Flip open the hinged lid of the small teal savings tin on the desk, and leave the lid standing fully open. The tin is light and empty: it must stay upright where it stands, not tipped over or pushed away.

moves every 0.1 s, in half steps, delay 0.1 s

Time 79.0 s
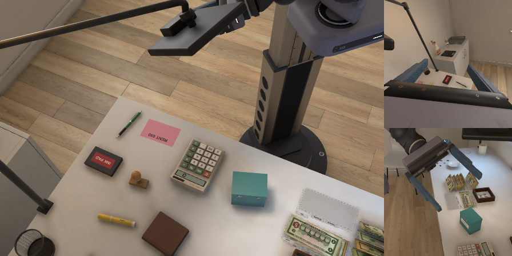C559 R480679428406533489501535594128e596610472

hold
R506516498489508491500
R514540495469522478500
R523560491453536465500
R529572489441544456500
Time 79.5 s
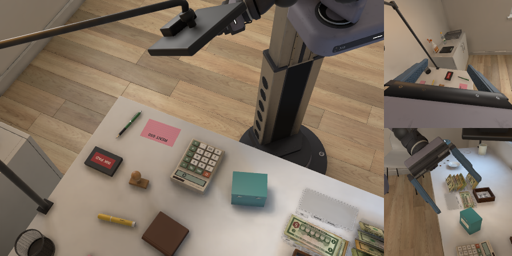C559 R482684428409541493516548586128e595610471

R537578486437552454500
R542580482435556453500
R544578478436560452500
R544576478438564451500
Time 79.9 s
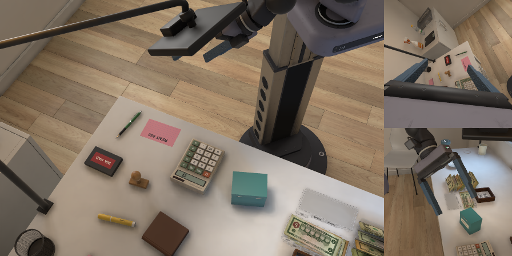C559 R490701424427568499562567542128e590610467

R546576475441566452500
R548574471443566452500
R549570469448568451500
R550566467449570450500
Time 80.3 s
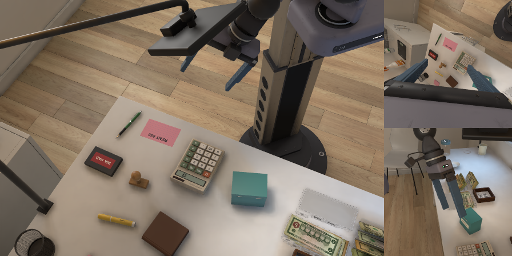C559 R499717419454589495587544478128e583612462

R548562463453570448500
R548560461454572447500
R547556459458572444500
R546552457459572443500
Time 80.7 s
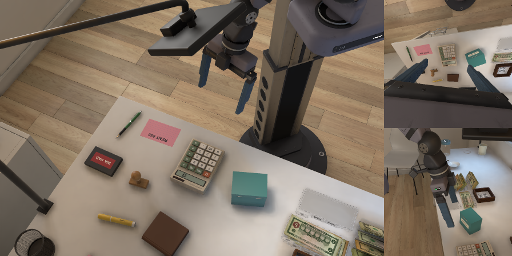C559 R510730411484596479569495427128e574615459

R543550457461572442500
R542548455463570438500
R539544455464568437500
R535540453466568436500
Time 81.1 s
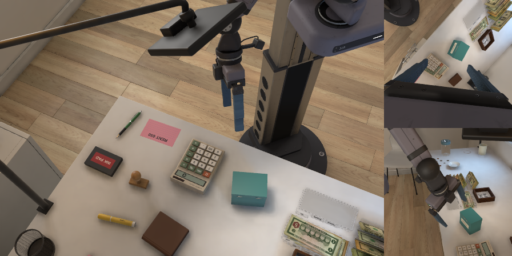C559 R518741401508589454512454412128e562621456

R533538454465568434500
R530536456467568433500
R526534457465566431500
R523532456465564431500
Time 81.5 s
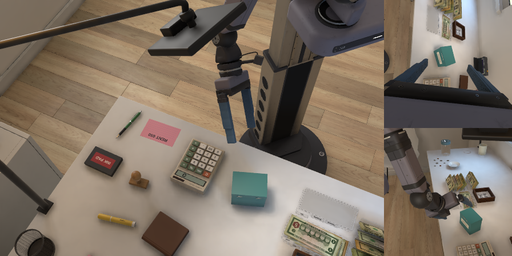C559 R525749392517567428446445436128e547631455

R518534460465564431500
R516534464465564431500
R512532469467558437500
R508528477471548449500
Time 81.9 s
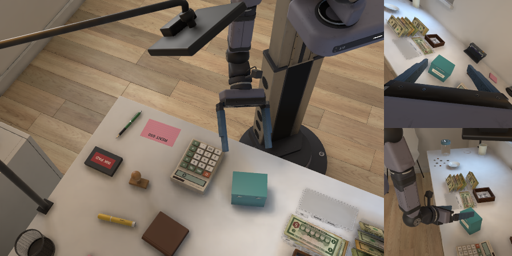C559 R528756383505540408405475484128e534649452

R507524485479536464500
R504516492486524478500
R504508495491514487500
hold
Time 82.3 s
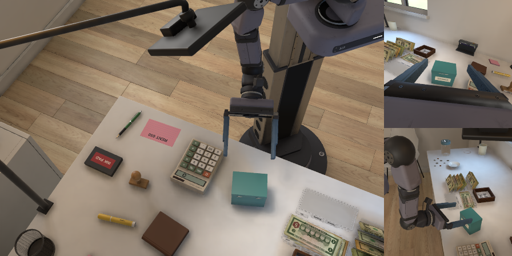C559 R529760380490527404400498509128e530664447

R502502499499502498500
hold
R502500499
hold
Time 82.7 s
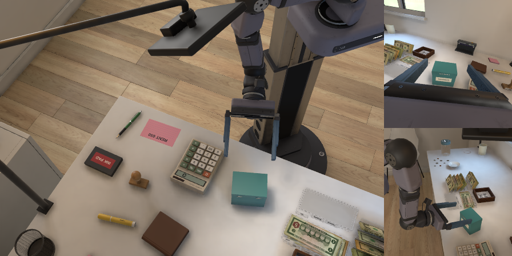C559 R529761380489526404401500511128e530666446

hold
R502526472491500501500
R501552443481500504500
R501562426475500503500
R497554424475500503500
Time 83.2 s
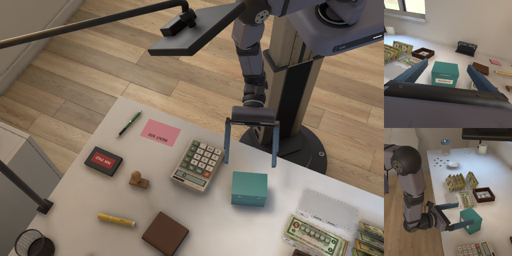C559 R529766374489519403401500511128e530676440

R494540430477500502500
R493526439480500502500
R495514452484502502500
R497506468488502501500
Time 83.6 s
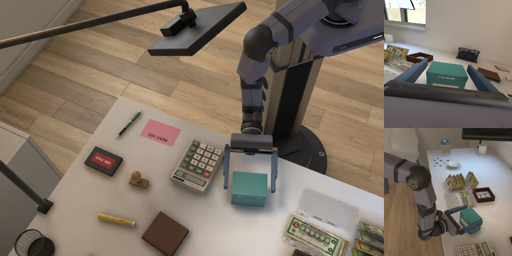C559 R529775359490502401400500510128e537697431

R498502484
hold
R499500498500500500500
R500498500500500500462
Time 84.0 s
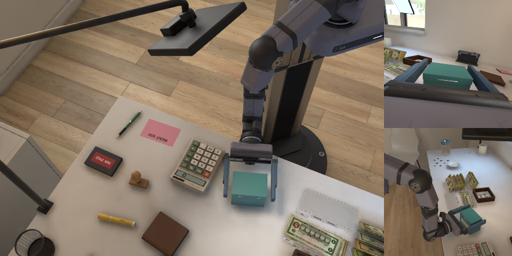C559 R528776355489497401401500511128e540702429

R500500500
hold
hold
hold
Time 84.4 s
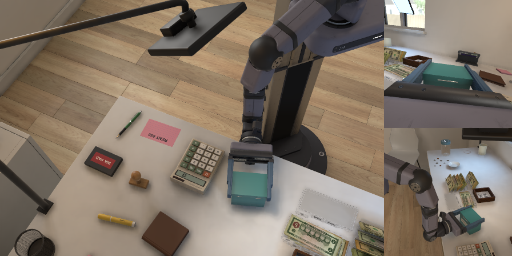C559 R528775354489497401401500511104e540702429

hold
R500512503
R501520504
R500522503507500500500
R500522503516500498500
R500522503528500497500
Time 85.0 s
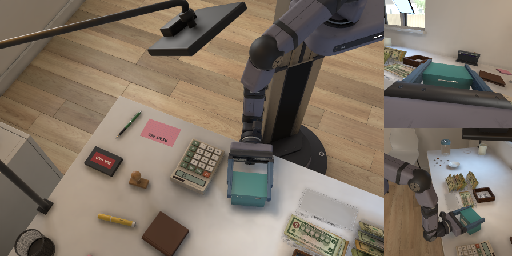C559 R528775354490498401401500511104e540702429

R501518502534500495500
R501518502526500496500
R500516503513500498500
hold
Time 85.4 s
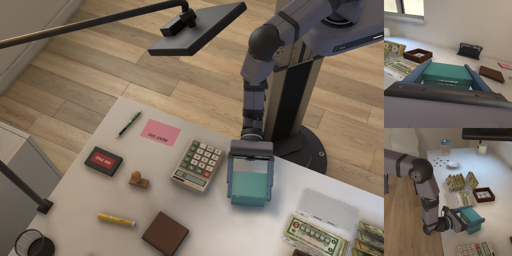C559 R528776354490513401401500510104e539691427

hold
R501514502520500498500
R500512500536500496500
R500510500543500494500
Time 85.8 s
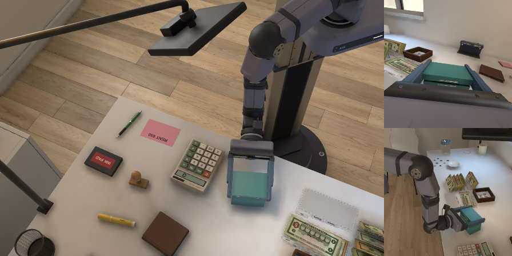C559 R528776354490521403401500510104e539688427

R500506500541500495500
R500506500541500495500
R501506502538500495500
R503506500536500496500
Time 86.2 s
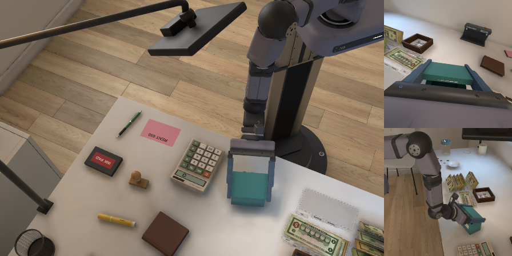C559 R528777354491550414401500510104e543669424

R503506500536500496500
R503508500538500495500
R503508500538500495500
R504508502535500494500
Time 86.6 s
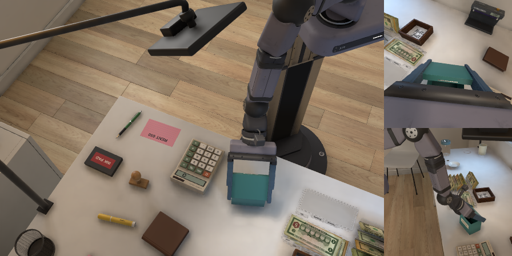C559 R528778354493572431401500510104e550656423

R502508503531500495500
R500506503526502496500
R500506503522502496500
R500506500518500497500
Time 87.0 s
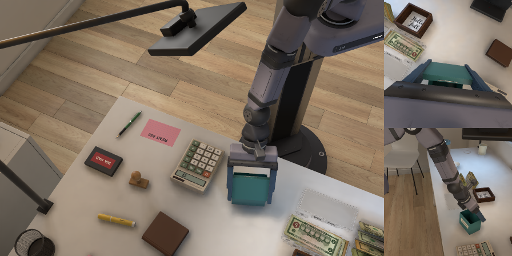C559 R528778354495586449401500510104e555652421

R500506500513500498500
R500506500512500499500
R500506497513500498500
R500506497513500498500
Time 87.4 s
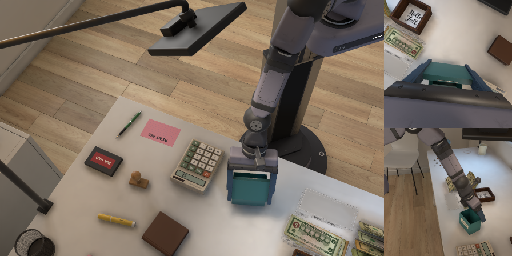C559 R528779354496591458401500510104e557652419

R500506500515500497500
R500506500515500497500
R500506503513500498524
hold
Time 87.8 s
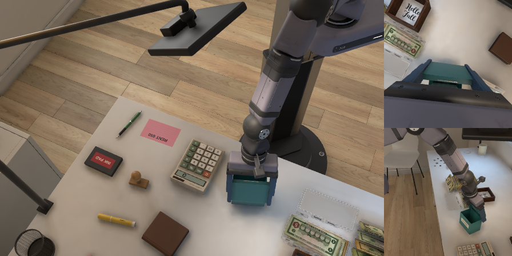C559 R528779353496594467401500510104e558653418

hold
hold
R501496504
R503478525498500501500
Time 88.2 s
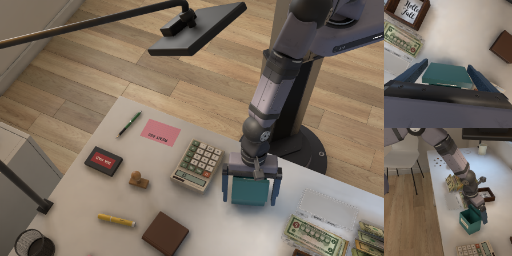C559 R528779354497595469401500510128e558654417

R505456548496500501500
R507446561
R502450558497500500500
R476468532
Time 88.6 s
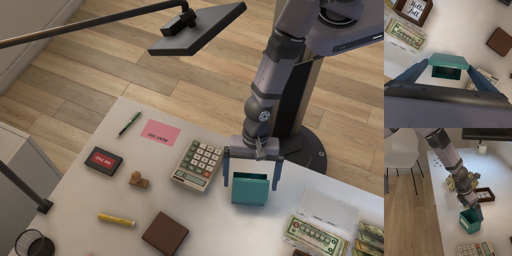C559 R529770364496594467401500511128e559644423

R454486504
R459492473
R476488453500500500500
R492490451
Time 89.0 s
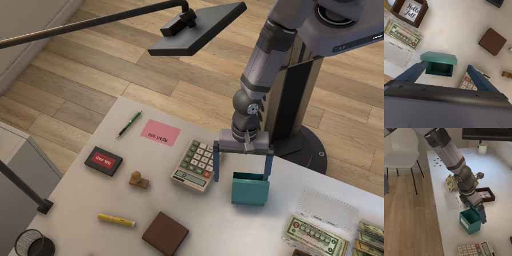C559 R522766363497594466401500511128e557642426

R498496462
R498500470
R497502475
R498502484
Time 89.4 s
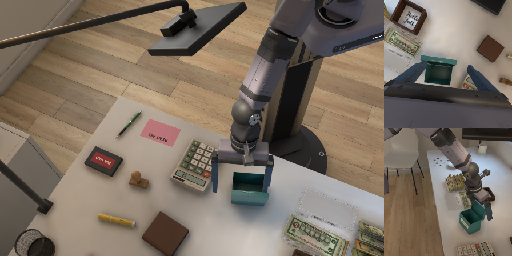C559 R521765355496594466401500511128e557646423

hold
hold
hold
R497472534499506508500
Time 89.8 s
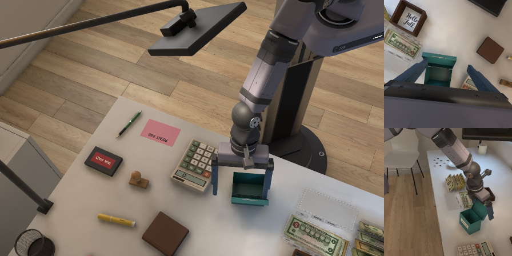C559 R521766354496594466401500511128e557647422

R496446567496510515500
R502434585496512518500
R508442583497512517500
R509458567498508514500
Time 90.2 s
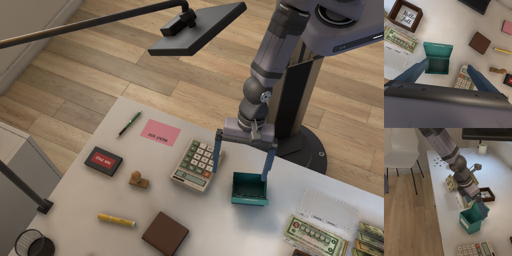C559 R521755367484592464402490518128e562634430

R508474549500506510500
R504488529
R500496510501500502500
R500502503
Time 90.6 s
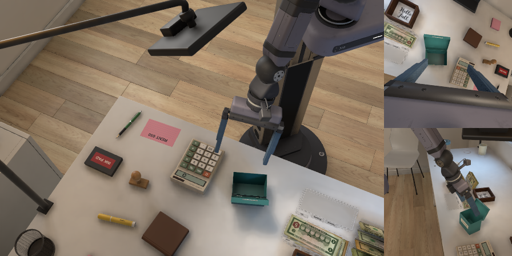C559 R522749376477590464404484522128e568625438

R500502500
hold
hold
hold
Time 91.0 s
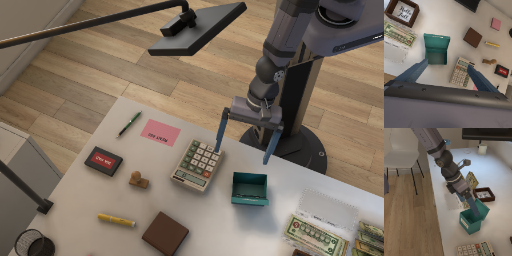C559 R522750376477590464404484521128e568625438

hold
hold
hold
hold
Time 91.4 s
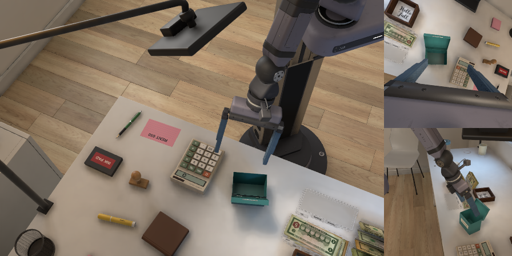C559 R522750376477590464404484521128e568625438

hold
hold
hold
hold
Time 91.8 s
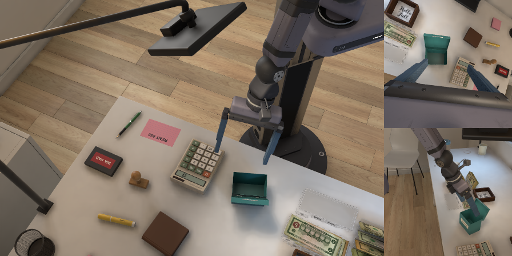C559 R522750376477590464404484521128e568625438

done
